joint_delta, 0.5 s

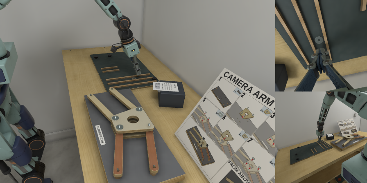R joints 0 50 1 90 -3 21 3, 674 9 52, 33 0 -94, 0 100 0, 0. Torso joints 440. Base. Camera 302 -897 541, 33 78 -53, 93 -36 5

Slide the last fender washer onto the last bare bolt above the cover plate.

R556530569419470628374515 B500500500
